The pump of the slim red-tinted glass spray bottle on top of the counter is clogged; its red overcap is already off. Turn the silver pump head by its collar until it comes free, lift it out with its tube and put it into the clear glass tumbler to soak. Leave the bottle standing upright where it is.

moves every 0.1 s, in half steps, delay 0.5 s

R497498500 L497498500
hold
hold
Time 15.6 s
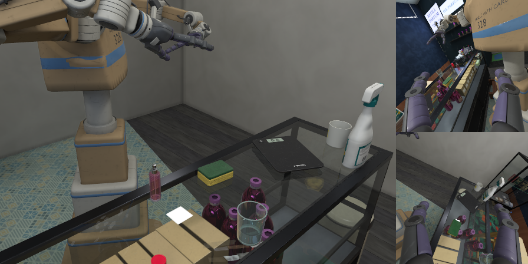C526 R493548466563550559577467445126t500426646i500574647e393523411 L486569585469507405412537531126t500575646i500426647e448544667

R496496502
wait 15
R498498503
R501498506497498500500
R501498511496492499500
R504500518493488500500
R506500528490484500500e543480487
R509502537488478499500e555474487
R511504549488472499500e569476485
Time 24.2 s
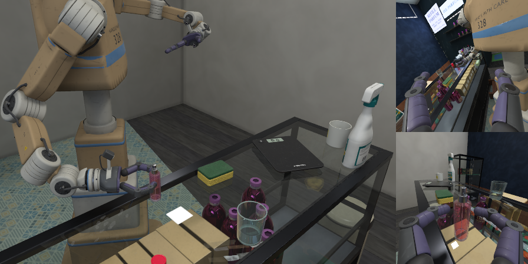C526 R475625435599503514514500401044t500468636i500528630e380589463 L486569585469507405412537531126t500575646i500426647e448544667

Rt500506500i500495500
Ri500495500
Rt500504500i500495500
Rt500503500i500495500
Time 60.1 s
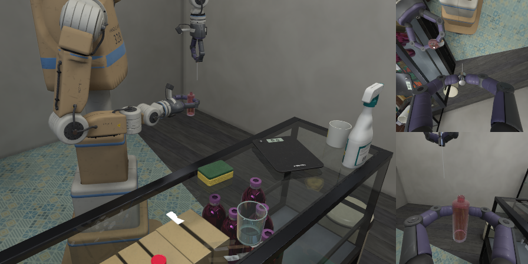C526 R496613551564502577577500436023t500478630i500517630e408602465 L500583578500600500466500594010t500514630i500487631e463496616

R476490393501506498500 L502526474500534497500
R476496393501518498500 L502526474501534498500
R478498395500526497500 L503524477500534500500
R478500395500532497500 L503520480498534499500
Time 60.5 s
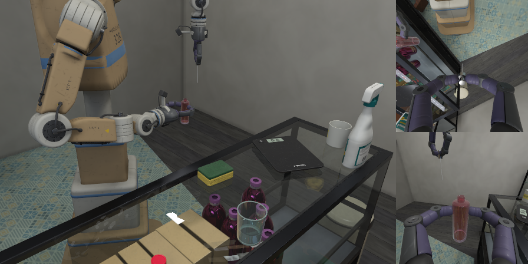C526 R491610528560503580580501440023t500478630i500517630e405594443 L500586575500600500490500599010t500514630i500487631e463496614

R478502395501536498500 L501512488498534499500
R478502395501536498500 L497502498500534500500
R477502392500534497500 L496498502500534500500
R477504392498534499500 L498498503500534500500
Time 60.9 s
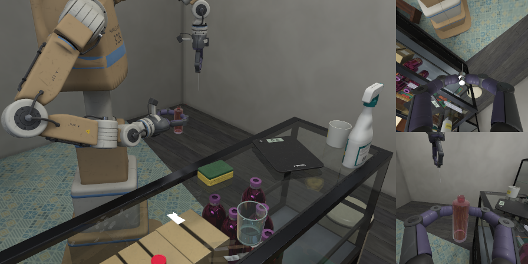C526 R487609505564503576576501435023t500478630i500517630e398580429 L502592569500600501515499599010t500514630i500487631e464500607

R477504392498536499500 L499498502498534499500
R476504391501536498500 L498496503498536499500e503504502
R474502389501536498500 L498496503500536500500
R476502393501536498500 L496498502500532500500
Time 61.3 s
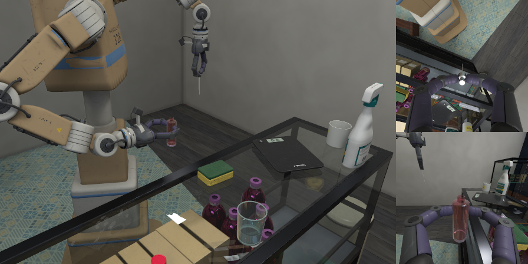C526 R482610479582502557557500418023t500478630i500517630e381569430 L502594567500600500543500590010t500514630i500487631e464501604

R478508395498536499500 L497498500500520500500
R477518402498532499500
R483536434500522500500
R491552465500512500500
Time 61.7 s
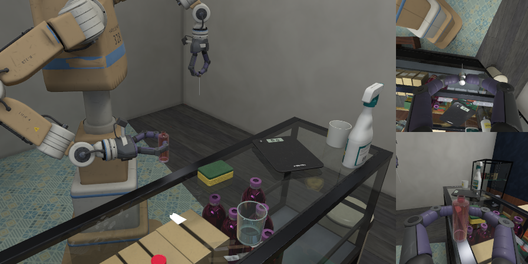C526 R479610459592502539539501408023t500478630i500517630e374565434 L502594567500600500562500578010t500514630i500487631e464501604

R497546490500506500500
R497532500
R496520502
R496516502
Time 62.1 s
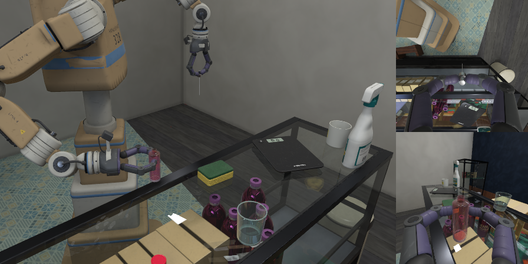C526 R475614437598501518518500402023t500478630i500517630e369565441 L502594567500600500571500570010t500514630i500487631e464501603

L496498502
R499500502
hold
hold
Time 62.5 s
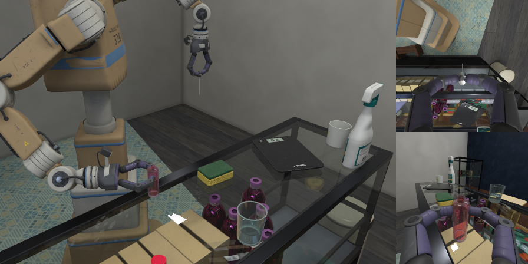C526 R474623435599501514514500401023t500478630i500517630e373573443 L502594567500600500571500570010t500514630i500487631e464501603

hold
hold
R496496502 L498498503
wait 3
R498498503
R498500503
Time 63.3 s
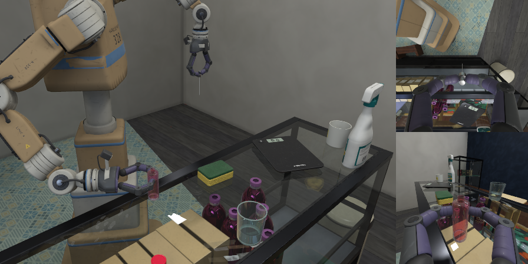C526 R474625435599502514514500401023t500478630i500517630e373573443 L502594567500600500571500570010t500514630i500487631e464501604

R499502502
R499502502
R499502502
R497496500
R497496500
hold
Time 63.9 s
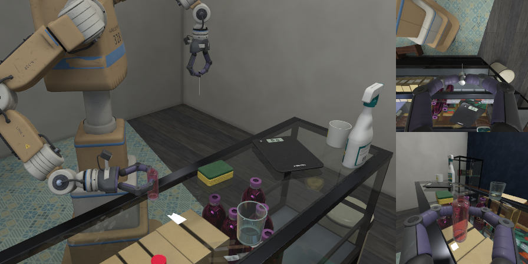C526 R474625435599502514514500401023t500478630i500517630e373574444 L502594567500600500571500570010t500514630i500487631e464501604

hold
hold
hold
Rt500514493i500478486
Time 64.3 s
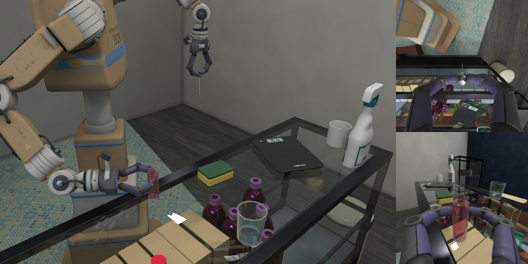C526 R474625435599502514514500401023t500478630i500517630e373574444 L502594567500600500571500570010t500514630i500487631e464501604

Rt500504498i500492497
Rt500499500i500501500
Rt500497499i500503500
Rt500495500i500506500
Rt500492500i500511500
Rt500494500
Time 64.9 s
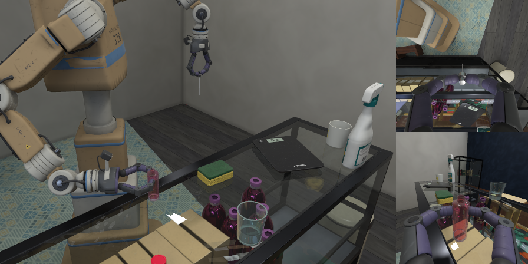C526 R474625435599502514514500401023t500478630i500517630e373574444 L502594567500600500571500570010t500514630i500487631e464501604

Rt500499500i500506500
Rt500502500i500501499
hold
hold
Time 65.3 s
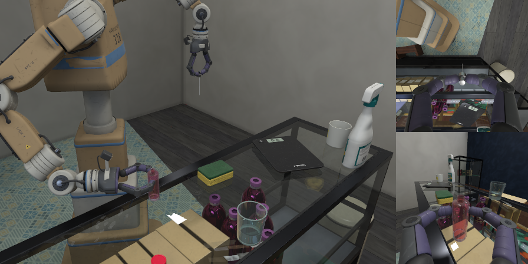C526 R474625435599502514514500401032t500473630i500521631e373574444 L502594567500600500571500570010t500514630i500487631e464501604

hold
R478490499t500497500i500503500
R458480498
R446464499t500498500
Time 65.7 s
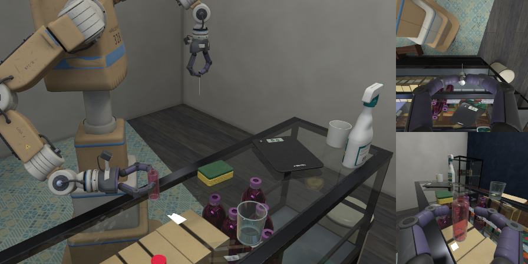C526 R474625435599502514514500401042t500470630i500529631e373574444 L502594567500600500571500570010t500514630i500487631e464501604

R443450499e459458521
R463446522500496497500e460474545
R492448560500490497500e468492558
R517458586500484500500e483508555
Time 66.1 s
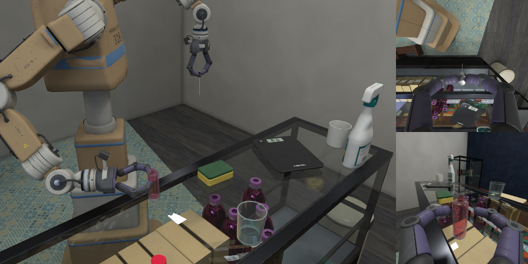C526 R472624434599502514514500401043t500470630i500529630e373573444 L502594567500600500571500570010t500514630i500487631e464501604

R530468596500482500500e494520551
R533476598500482500500e503530548
R533480601500482500500e507534546
R533478601500482500500e510526533
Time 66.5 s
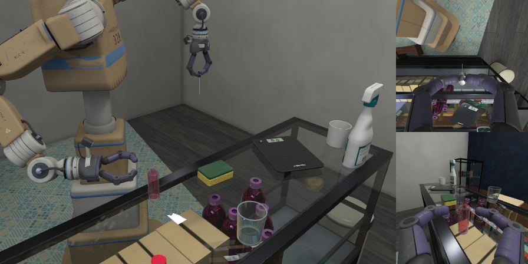C526 R463614439599501517517500401046t500469630i500531630e363565452 L502594567500600500571500570010t500514630i500487631e464501604

R533478601500482500500
R533478598500484500500
R534478597500484500500
R534478600500482500500
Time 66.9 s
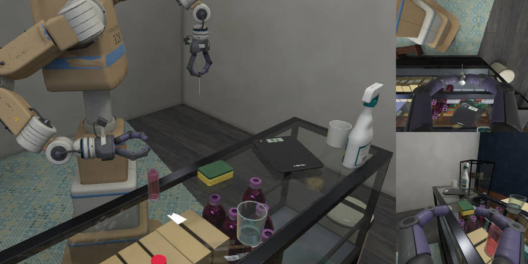C526 R469609457596502527527500404046t500469630i500531630e362569461 L502594567500600500571500570010t500514630i500487631e464501603

R532478603499482502500
R525478602499484502500
R519476600500484500500
R515476605500484500500
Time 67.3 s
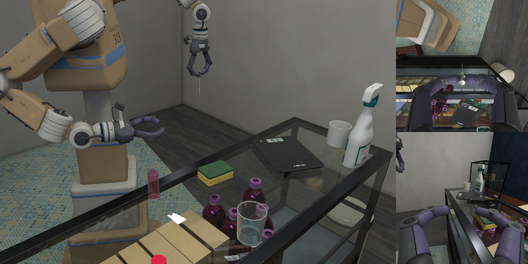C526 R476605478593502538538500407046t500469630i500531630e364573467 L502594567500600500571500570010t500514630i500487631e464501603

R514476607500484500500e526530525
R512476605499484502500
R512474603499484502500e533530523
R512474605500484500500e537530518
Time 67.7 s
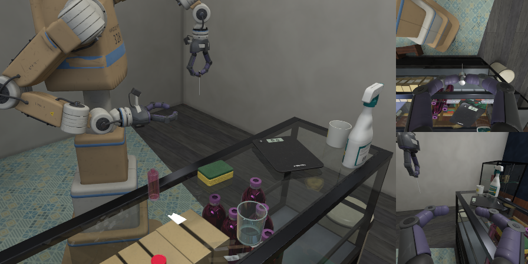C526 R484600502587502549549500413046t500469630i500531630e369581472 L502594567500600500571500570010t500514630i500487631e464501603

R511476604500484500500e542534507
R509478603499484502500e549536505
R510478599499486502500e554536509
R508482584500488500500e553530510
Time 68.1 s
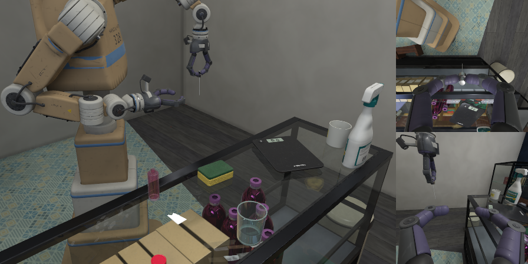C526 R487595525581503559559500419046t500469630i500531630e375587479 L502594567500600500571500570010t500514630i500487631e464501603

R506486565500490500500e543524513
R502492540499494502500e526512512
R499494517e514506508
Re506502502
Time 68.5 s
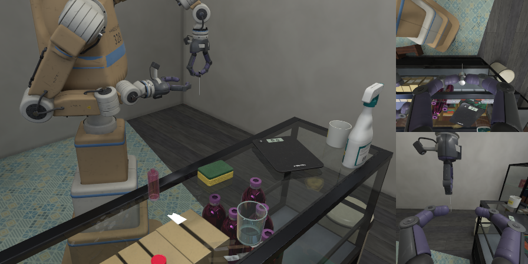C526 R489591544575503566566500425046t500469630i500531630e382592481 L502594567500600500571500570010t500514630i500487631e464501603

hold
hold
hold
hold
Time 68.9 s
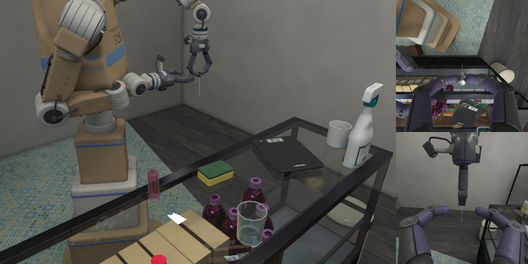C526 R491589556571504570570500429046t500469630i500531630e390596484 L502594567500600500571500570010t500514630i500487631e464501603

R498500499
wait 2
R500498503t500499500i500499500
R512498514t500503500i500495500e523510503
R525498527e542518507
R535498537t500504500e555520514
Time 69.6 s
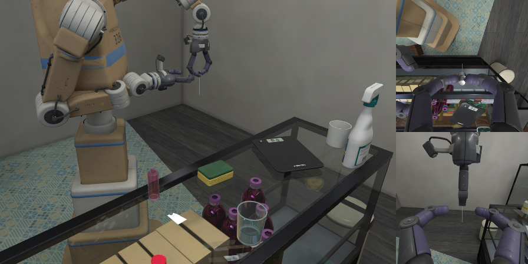C526 R491589556571504570570500429046t500469630i500531630e390597483 L502594567500600500571500570010t500514630i500487631e464501603

R540498540t500503499e561520516
R535498537t500506498i500494498e553516516
R526498528t500501500i500497500e545512510
R519498522t500503499i500493498e536508505
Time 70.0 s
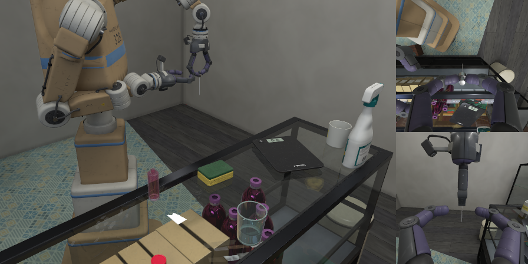C526 R493589557571504570570500429043t500470630i500529630e394598484 L502594567500600500571500570010t500514630i500487631e464501603

R515498517t500498501i500503501e530506503
R507498510
hold
hold
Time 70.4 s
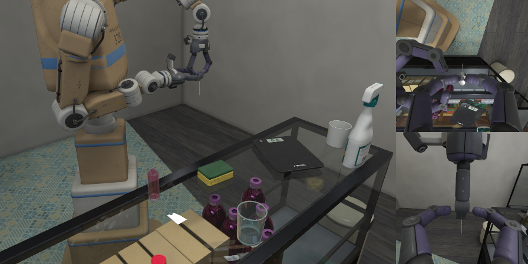C526 R500590564571504570570500429035t500474629i500525630e403601486 L502594567500600500571500570010t500514630i500487631e464501603

hold
Rt500506500i500495500
R497498498i500495500
Lt500493496i500515490
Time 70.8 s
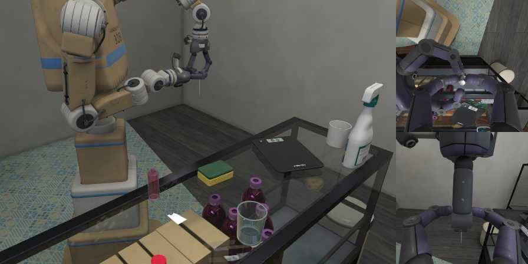C526 R504590568571504570570500429033t500474629i500524630e409602487 L502594567500600500571500570010t500514630i500487631e464501603

Ri500495500
Rt500501500i500496500
Rt500502500i500496500
Rt500503500i500496500
Rt500503500i500496500
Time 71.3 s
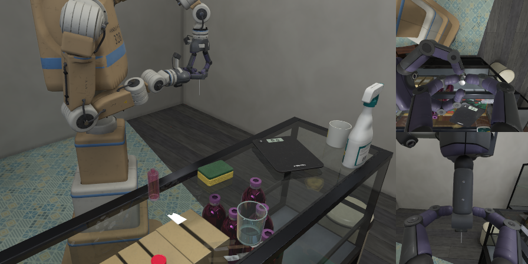C526 R504590568571504570570500429029t500478630i500523630e409602487 L502594567500600500571500570010t500514630i500487631e464501603

Rt500503500i500496500
Rt500503500i500496500
Rt500503500i500496500
Rt500504500i500496500
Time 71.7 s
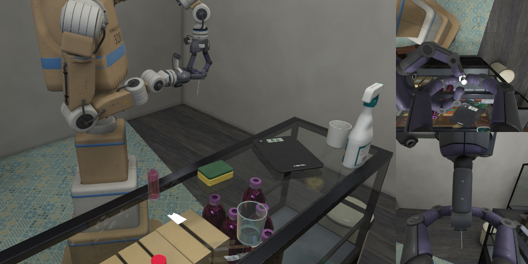C526 R504590568571504570570500429021t500480630i500518630e409602487 L502594567500600500571500570011t500515630i500487630e464501603

Rt500504500i500496500
Rt500504500i500496500 Lt500492495i500514492
Rt500504500i500496500
Rt500504500i500501500
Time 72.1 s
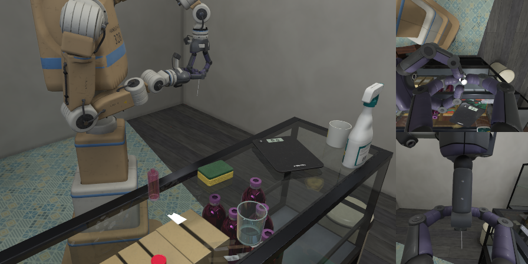C526 R504590568571504570570500429013t500484630i500513630e409602487 L502594567500600500571500570011t500515630i500487630e464501603

Rt500501498i500497498
Rt500503496i500492495
Rt500505495i500489493
Ri500490494
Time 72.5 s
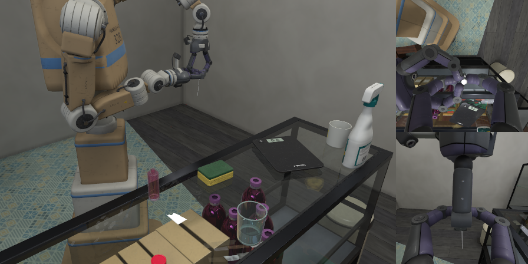C526 R504590568571504570570500429006t500488630i500510631e409602487 L502594567500600500571500570010t500515630i500488630e464501603

Ri500490494
hold
hold
hold
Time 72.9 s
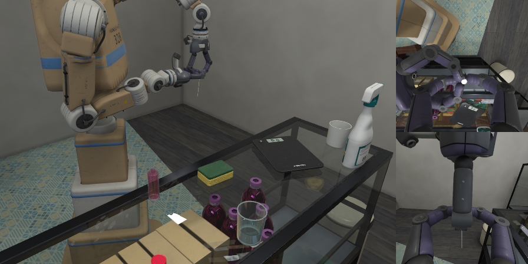C526 R504590568571504570570500429005t500488630i500510630e409602487 L502594567500600500571500570010t500515630i500488630e464501603

hold
hold
R496496499
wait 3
Rt500503498i500495497
Rt500500499i500499500
Rt500498500i500502500
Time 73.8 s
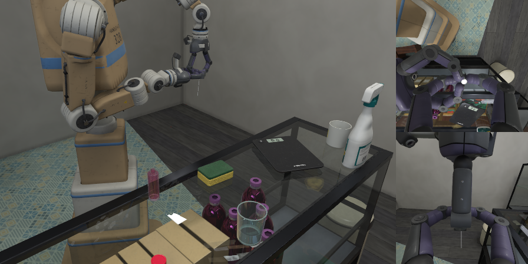C526 R504590568571504570570500429005t500488630i500509630e409602487 L502594567500600500571500570010t500515630i500488630e464501603

Rt500495500i500505500 Lt500491494i500512493
hold
hold
Rt500499500i500503500
hold
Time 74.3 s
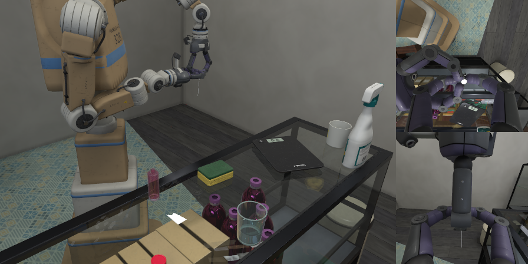C526 R504590568571504570570500429006t500487630i500509631e408602487 L502594567500600500571500570010t500515630i500488630e464501603

R500498503t500501500
R502498507
R502498507
hold
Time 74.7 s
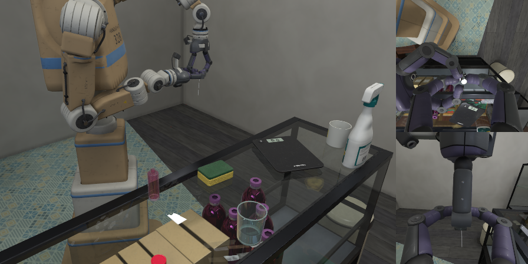C526 R504590568571504570570500429015t500483630i500514631e408602487 L502594567500600500571500570010t500515630i500488630e464501603

R497498500
hold
hold
hold
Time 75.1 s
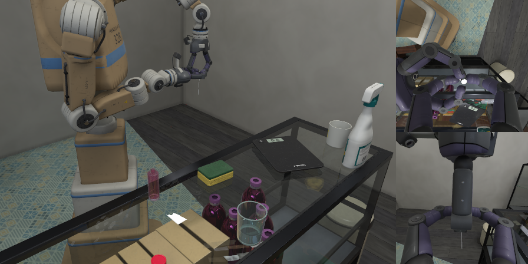C526 R504590568571504570570500429016t500484630i500516631e409603488 L502594567500600500571500570010t500515630i500488630e464501603

R499500502t500505500i500495500
R500502503
R500500503i500495500
Rt500498500i500495500
Rt500500499i500498499
Rt500503498i500495497
Rt500506497i500492495
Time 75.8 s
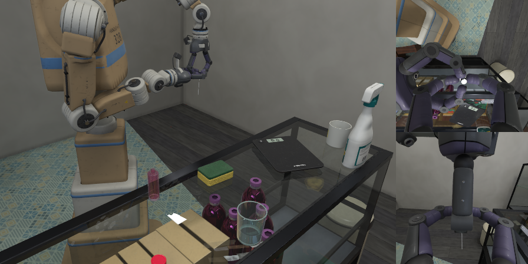C526 R504590568571504570570500429014t500485630i500515631e409603488 L502594567500600500571500570010t500515630i500488630e464501603

Rt500506497i500492495
Rt500506497i500491495
hold
hold
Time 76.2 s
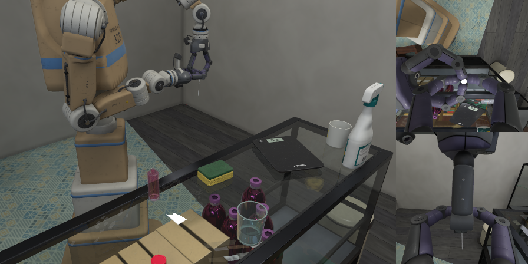C526 R505590569571504570570500429008t500486630i500511631e409603488 L502594567500600500571500570010t500515630i500488630e464501603

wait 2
Lt500495497i500506497
Lt500500499i500501500
Lt500502500i500498500
Lt500505500i500495500
Lt500510501i500488500
Lt500513499i500487500
Lt500508499
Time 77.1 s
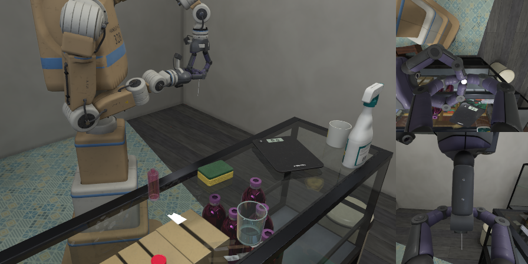C526 R505590569571504570570500429005t500488629i500510630e410603488 L502594567500600500571500570010t500515630i500488630e464501603

Lt500503500
Lt500499500
hold
hold
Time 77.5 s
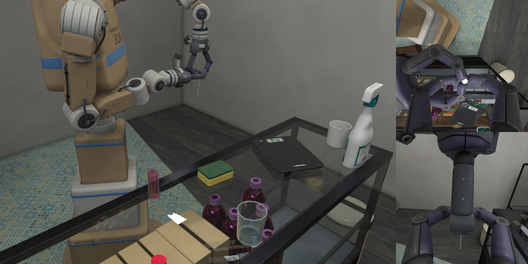C526 R505590569571504570570500429005t500489629i500510630e410603488 L502594567500600500571500570019t500520631i500484630e464501603

hold
L497488500
L497470500
L497450500
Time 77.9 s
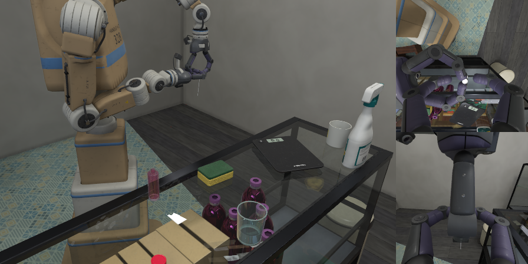C526 R505590569571504570570500429005t500489629i500510630e410603488 L502594567500600500571500570036t500527630i500474630e464501603

L497434500
L497432500
L496442502
R500498490 L497460500
R505496471500504500500 L497480500
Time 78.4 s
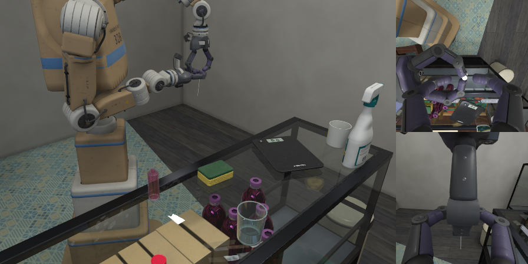C526 R505590569571504570570500429005t500489629i500510630e410603488 L502590567500600500571500570036t500527630i500474630e464499604

R511496443500508500500
R517496419500512500500 L497498500
R519496403500516500500
R522496396500516500500
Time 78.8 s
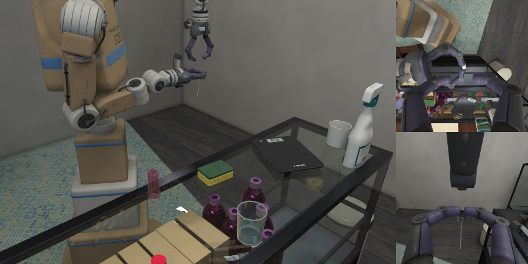C526 R505590569571504570570500429005t500489629i500510630e410603488 L502578567500600500571500570036t500527630i500474630e460492603

R522496396500516500500
R523496394500516500500
R521496397500516500500
R523496394498518499500
